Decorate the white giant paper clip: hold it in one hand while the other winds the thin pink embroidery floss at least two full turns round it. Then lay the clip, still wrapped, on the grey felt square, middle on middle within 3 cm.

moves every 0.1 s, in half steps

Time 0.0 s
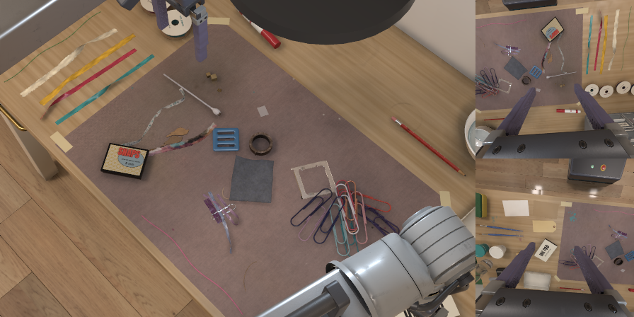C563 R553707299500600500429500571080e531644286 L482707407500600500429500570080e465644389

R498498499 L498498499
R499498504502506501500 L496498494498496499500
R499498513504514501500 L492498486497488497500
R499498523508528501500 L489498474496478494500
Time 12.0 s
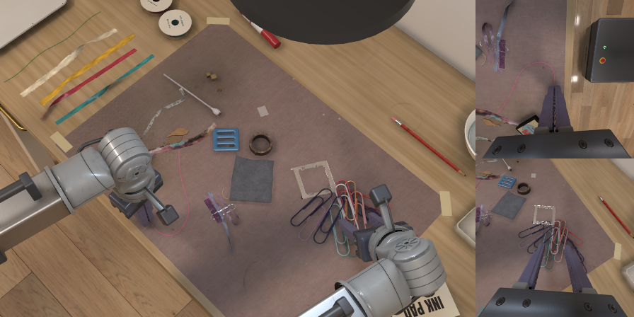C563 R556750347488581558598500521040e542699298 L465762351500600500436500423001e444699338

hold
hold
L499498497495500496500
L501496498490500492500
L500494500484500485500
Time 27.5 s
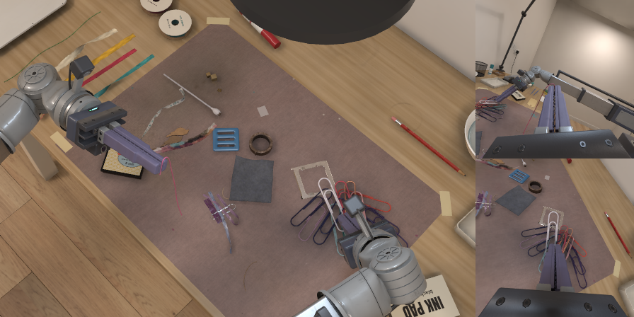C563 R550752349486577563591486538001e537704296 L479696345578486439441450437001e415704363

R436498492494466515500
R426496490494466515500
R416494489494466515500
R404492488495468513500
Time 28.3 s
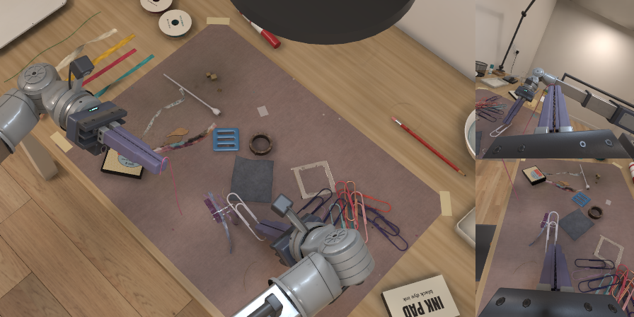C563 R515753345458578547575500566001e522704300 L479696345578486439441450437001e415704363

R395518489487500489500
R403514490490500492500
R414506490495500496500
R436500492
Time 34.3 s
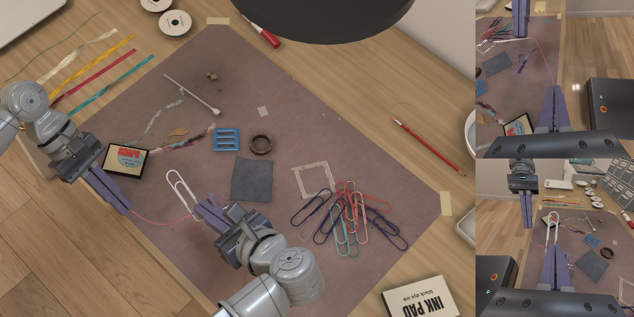C563 R490738348444554563575500567001e505704292 L458749351555573459441499419001e411704359

R478490480 L561512586506520507500
R478496480 L576498575500520500500
R478504479499500497500 L589482558493520491500
R481512482495500496500 L594470539486518486500
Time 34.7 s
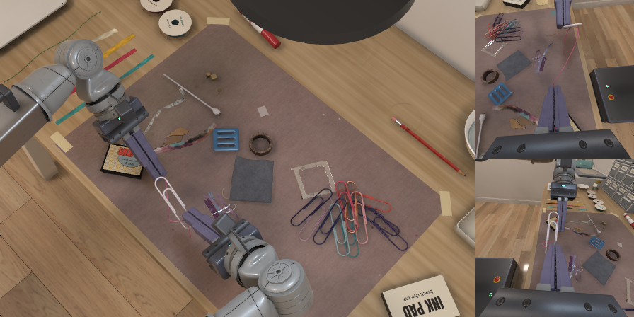C563 R485737344443552564575500566001e501704288 L471751368546576454430499429001e429704378

R483518483492500493500 L592456517479516481500
R488522487490500492500 L580446499475512477500
R493522491491500490500 L559438482473508476500
R497522497491500490500 L539436472473504476500
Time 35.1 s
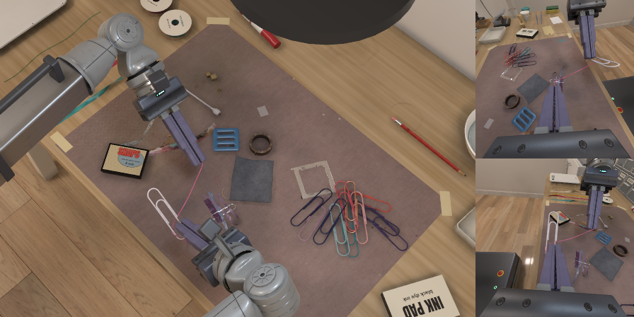C563 R482742341447559560575500566001e497704287 L490741370551559437422499437001e443704389

R504520501490500492500 L508436462476498478500
R509520506490500492500 L483436455478494479500
R515516510490500492500 L457444445479488481500
R518512515494500493500 L441454438484482487500
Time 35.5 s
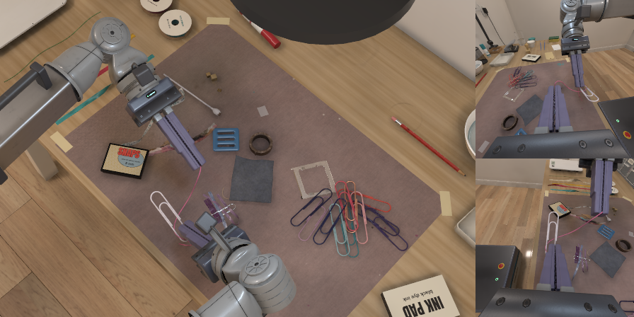C563 R484746342450566556575500566001e496704291 L488730361560541431424500434001e435704384

R521506519495500496500 L426472430490476492500
R522502520 L423492427499472497500
R522494520502500501500 L424514425504472506500
R519488518505500504500 L433532429509476514500
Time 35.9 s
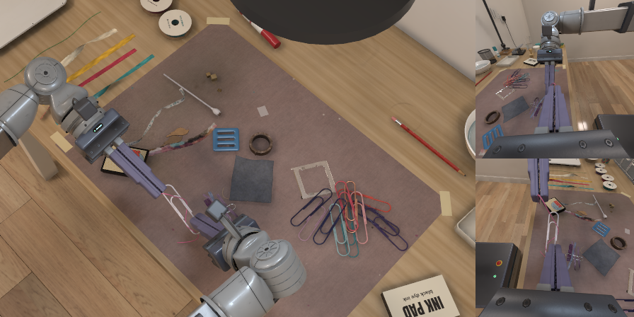C563 R488747346451568555575500566001e500704295 L473728347572538442438500422001e413704362

R514482514507500505500 L449546444514484520500
R511482511508500507500 L463552458517490522500
R507482505508500507500 L476546478514494520500
R503488503 L486534492511498515500
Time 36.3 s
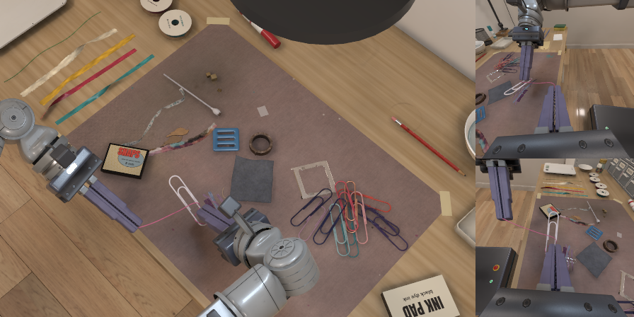C563 R491744348448563558575500567001e504704296 L465737338571552453445500416001e405704347

L494518500507500509500
R500496500502500501500
L500500500499500502500
hold
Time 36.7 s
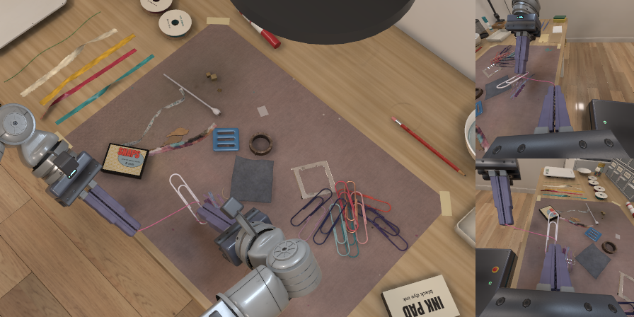C563 R491743349448561559575500567001e505704296 L464740338569557455445500416001e406704346

hold
hold
hold
hold
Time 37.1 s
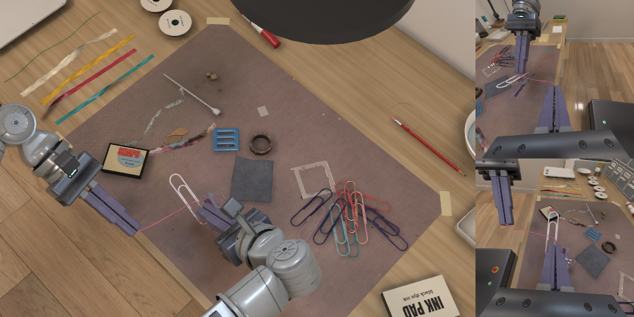C563 R491743349448561559575500567001e505704296 L464740338569557455445500416001e406704346

hold
hold
hold
hold
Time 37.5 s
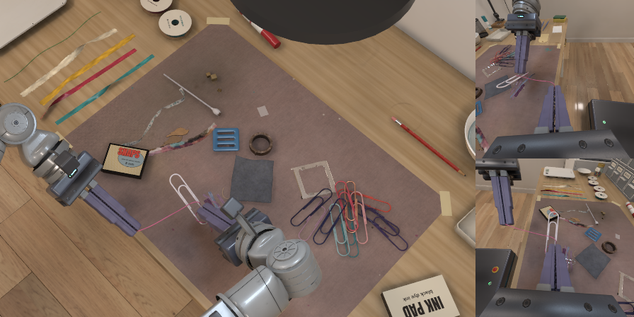C563 R491743349448561559575500567001e505704295 L464740338569557455445500416001e406704346

hold
hold
hold
hold
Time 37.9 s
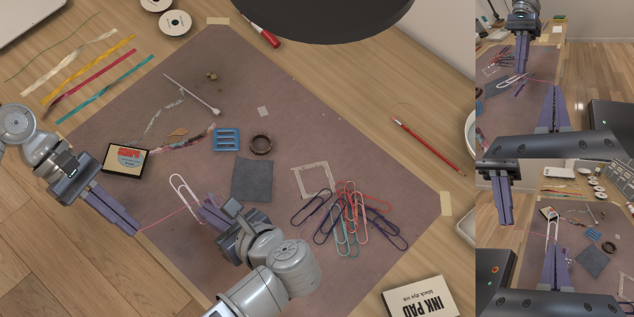C563 R491743349448561559575500567001e505704295 L464740338569557455445500416001e406704346

R498494499501500503500 L495510507504500506500
R496488499505500504500 L492524520508502512500
R495482496507500505500 L495536541512504518500
R492480493508500507500 L502542556515508521500
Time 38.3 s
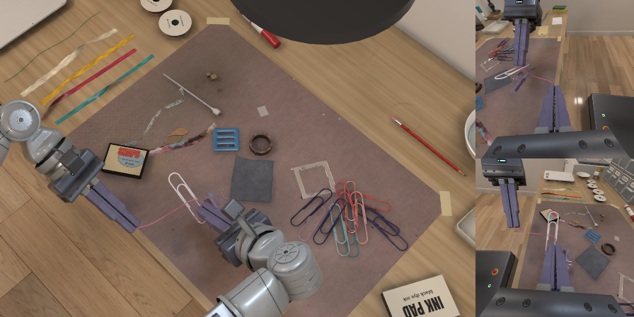C563 R491741348446559560575500566001e505704294 L463744342564563457444500417001e408704349

R487480490508500507500 L517538571515514521500
R482482486506500507500 L534530578511520517500
R479488483 L554514577507522509500
R479498481 L569502566502524501500
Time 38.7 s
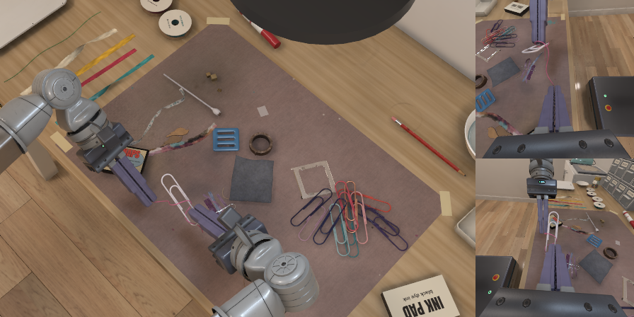C563 R487738346444554563575500566001e503704291 L470750357551573455434499425001e422704365

R481506482497500497500 L578484548494524493500
R483512483496500494500 L581470530488522487500
R488516487492500493500 L572456507481516482500
R493520491490500492500 L557446490478512480500
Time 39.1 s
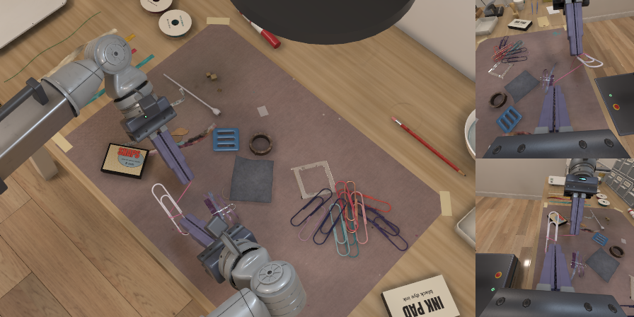C563 R484740343446557561575500566001e499704288 L485745363549565442424500435001e439704380

R497518497490500492500 L530446484478506480500
R502516501492500493500 L504448480479500481500
R507514505492500493500 L474450473481492484500
R512512509494500493500 L453454467482486485500
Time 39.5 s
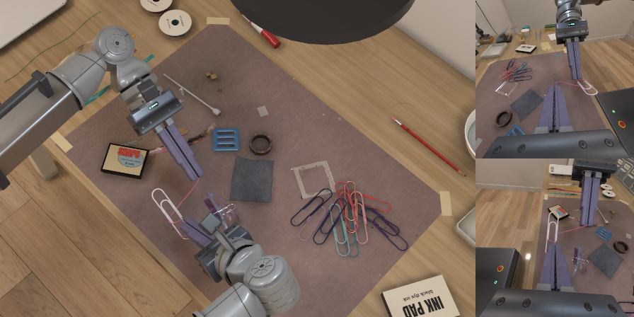C563 R484744343449564558575500566001e497704290 L488736360556550433423500436001e437704382

R514508514495500496500 L436466456489476489500
R518502515 L430484449495470496500
R518496515500500500500 L433504440503468503500
R516488513504500501500 L445522442507470509500
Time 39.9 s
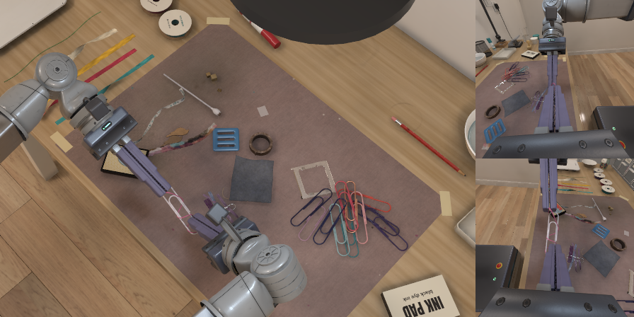C563 R488745346450565556575500566001e500704294 L475732350569545443436500423001e417704365

R511484511507500505500 L461534457511478515500
R506482507506500507500 L476542478514488520500
R501482503508500507500 L490542509514498520500
R497480497508500507500 L498536532511506517500
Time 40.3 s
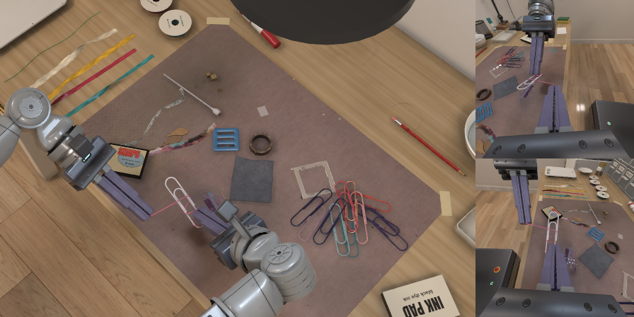C563 R489743347447561559575500566001e503704294 L469740345568557454445500417001e411704353

R490482492509500506500 L513526550510516513500
R485486488505500504500 L527518556507524509500
R484494487 L547504555501530503500
R484502485498500499500 L557490546497534497500
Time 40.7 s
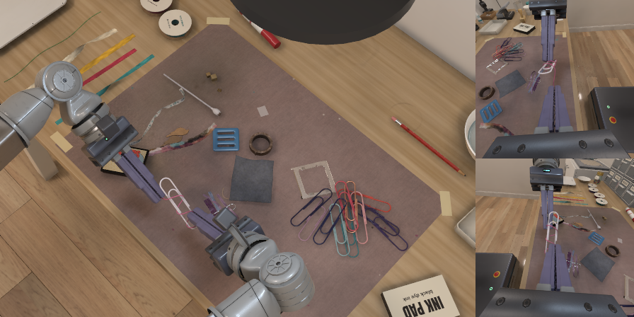C563 R487740345445557561575500566001e502704291 L474744355558563448433500426001e423704368

R487510489495500496500 L554476526490530492500
R491514490494500493500 L545468507487522489500
R497514497494500493500 L523460490484508485500
R503514499492500493500 L503458482484498485500
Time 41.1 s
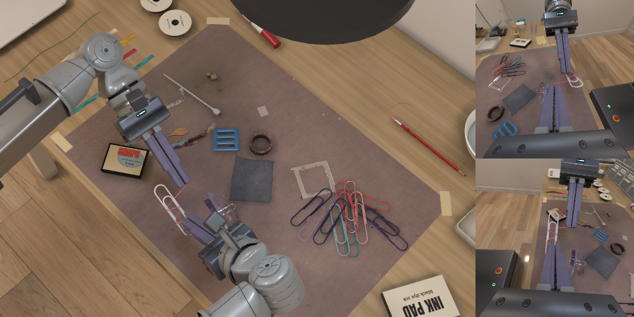C563 R485743343448561559575500566001e499704290 L483739358553555435422500437001e435704379

R507512505493500495500 L481468477489490489500
R509510506493500495500 L469480475494482493500
R510504508 L462492470497470497500
R510500508 L462498466500464500500
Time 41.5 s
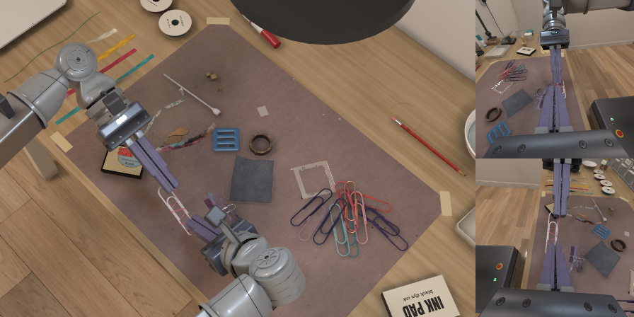C563 R487745345449565557575500566001e499704293 L478735353563548439431500428001e423704371

R508492507502500501500 L467506468503468503500
R506488507505500504500 L475512477504476506500
R505488504505500504500 L483516489505486509500
R503490503505500504497 L488516497505494509500
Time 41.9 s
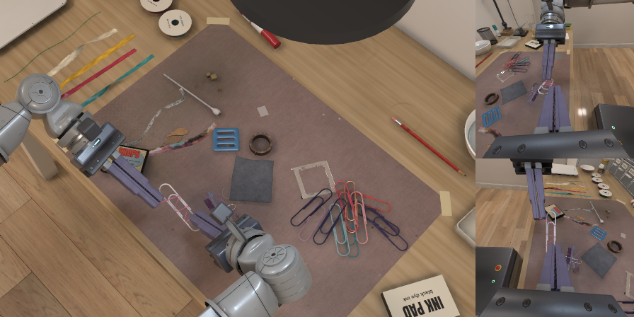C563 R488743346448563558574500567001e502704293 L473737349571552453445500417001e413704358

L493512502
R500496500
L498500499
hold
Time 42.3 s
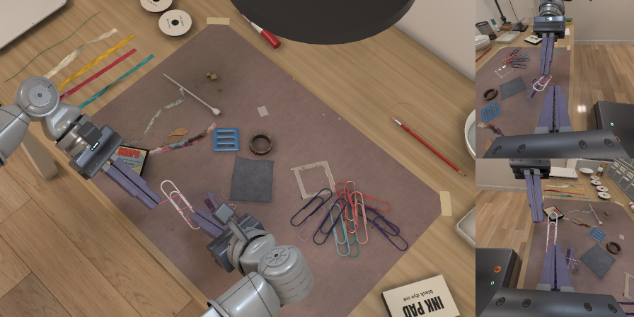C563 R488743346447562559574500567001e502704293 L472738349570555454445500416001e413704358

hold
hold
hold
R504498501499500502500 L504498501500494500500
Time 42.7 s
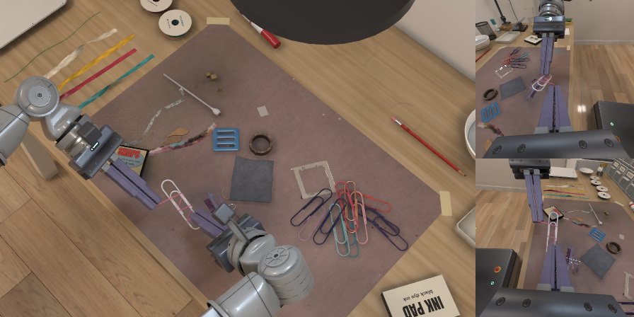C563 R488743346448562559575500567001e502704293 L472738349570555454445500416001e413704358

R507498503497500503500 L509496504498488499500
R512500507496498505500 L516496504499480497500
R516498508495496507500 L521496506499474497500
R520498510493496508500 L522494509499470497500
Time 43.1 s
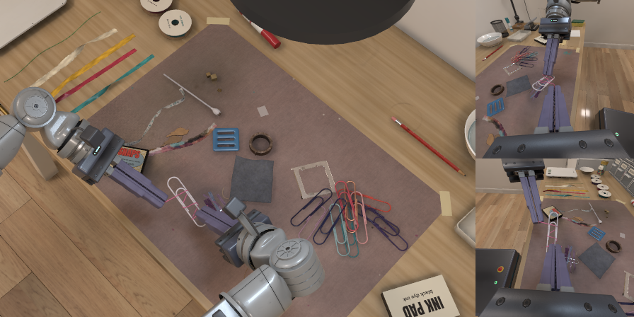C563 R491743348444561556573505568001e506704296 L475738350577553464458499409001e412704353

R520496510493496508500 L525492512499468497500
R520496510493496508500 L524492509499468497500
R520496510493496508500 L524492509501466498500
R522496511493496508500 L522490509501466496500
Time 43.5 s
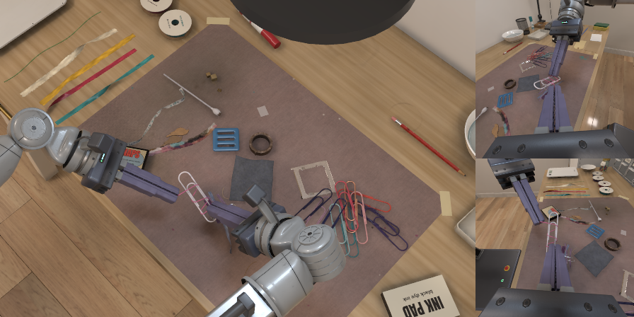C563 R495743350439561551571513569001e513704301 L480737352584552482480500402001e412704345

R521494512493496508500 L522490509500466496500
R522494511492496510500 L522490511500466496500
R522494511492496510500 L523490511500466496500
R520494510492496510500 L522490511500468496500
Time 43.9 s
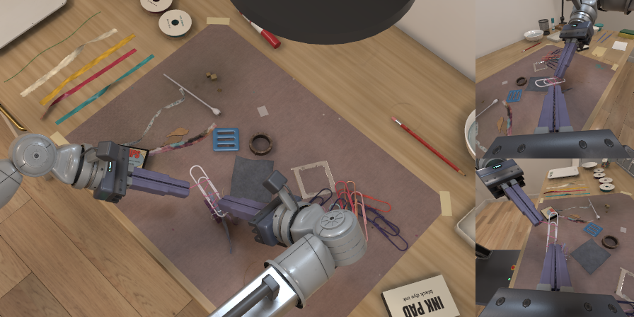C563 R500742352434560546568521570001e521704307 L485735354587549502503499400001e413704336

R519492512493496508500 L522490509500468496500
R519492512493496508500 L522490509501468496500
R520492510493496508500 L522488511502466494500
R520492510494496509500 L522488511502468494500
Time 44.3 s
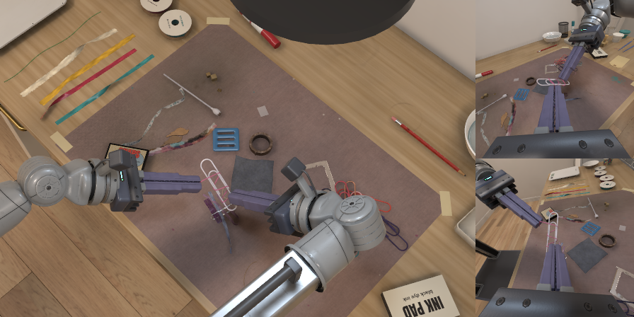C563 R504741354429558541565529571001e528704312 L490734356586547522526500403001e416704328

R518490509494496509500 L520488510502472494500
R514492508495498507500 L517490507501478496500
R509494506496498505500 L511492504501484496500
L504494501
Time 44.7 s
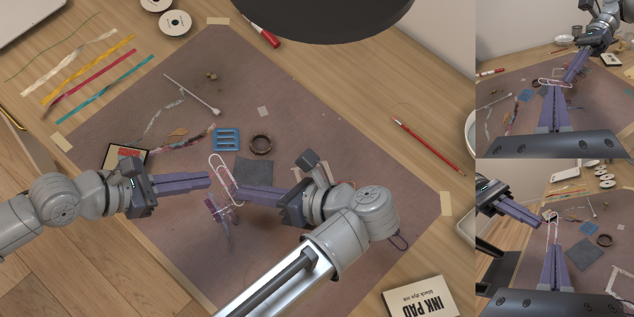C563 R507739356426556538562534571001e533704316 L493732358583544535539500408001e420704322

L500496500501496498500
hold
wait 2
R500498500
hold
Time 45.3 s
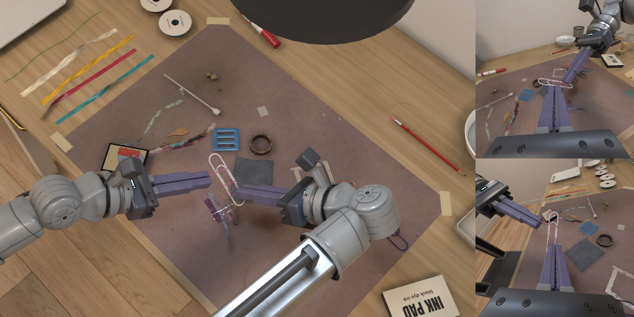C563 R506739356426556538562534571001e533704316 L493732358582544536540500408001e421704321

L501496503501506498500
L502490505501512496500
L504488506502520494500
L506488507501528496500
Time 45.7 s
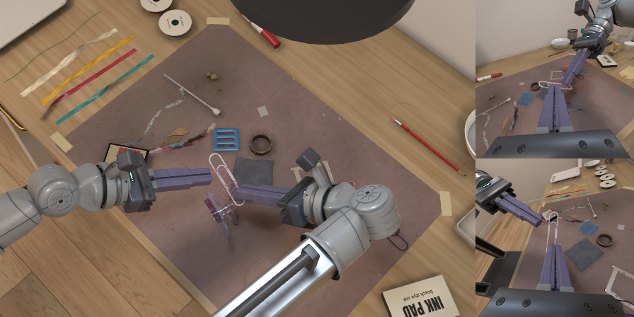C563 R507739356426556538562534571001e533704316 L494731358587542527530500405001e420704325

L506490507500534496500
L504490506500538496500
L504490506501540496500
L504492506501540496500
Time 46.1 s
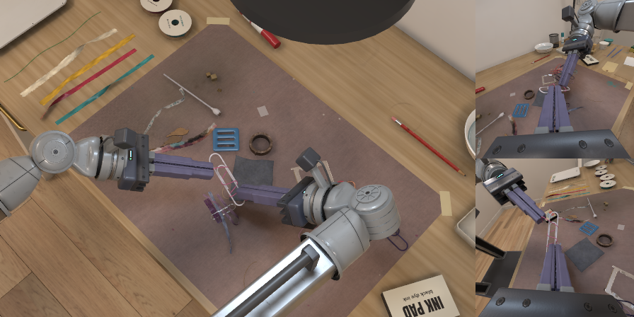C563 R507739356426556538562534571001e533704316 L495729360592540504505500400001e419704338

L505492504501540498500
L505494504499540497500
L504494506499540497500
L504494506501540498500
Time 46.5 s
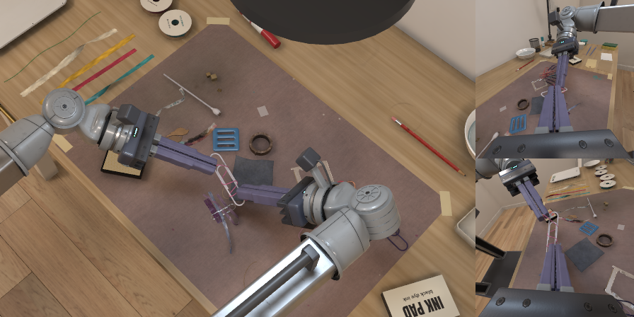C563 R507739356426556538562534571001e533704316 L496728361590538479477499403001e422704354

L504494506501540498500
L504494506499540497500
L504496506498538499500
L504496506500538500500
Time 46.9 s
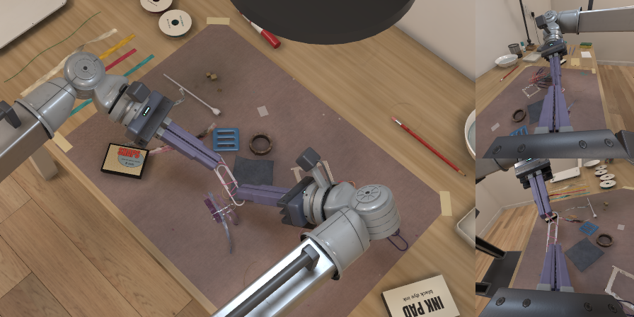C563 R507739356426556538562534571001e533704316 L497728362581537455452499412001e429704369

L506496507501540498500
L509494506499540497500
L514494508498540499500
L520496510498538499500
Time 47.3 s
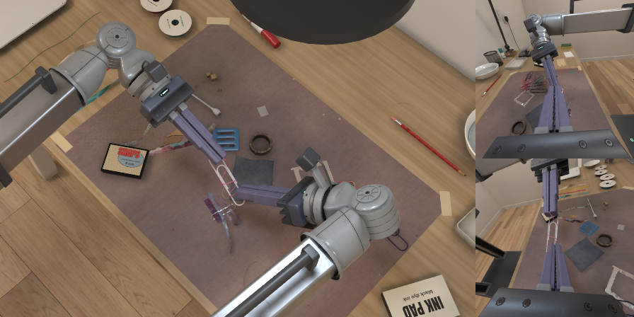C563 R507739356426556538562534571001e533704316 L499727364566536434430500429001e440704384

L532502521502534501500
L541510533505526504500
L537526538510518508500
L523540535516512513500
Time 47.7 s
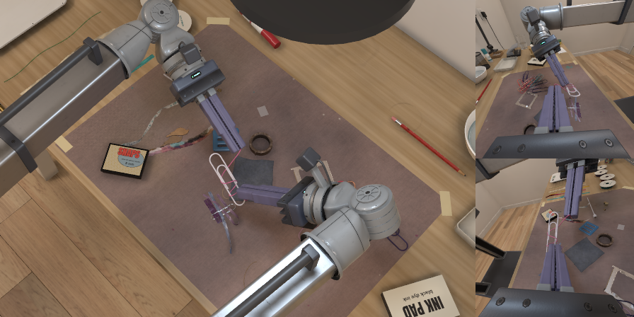C563 R507740356426556538562534571001e533704316 L506731370553542426418500442001e456704397

L502552529524504516500
L483560526527496519500
L462562515528490522500
L447560503528486522500
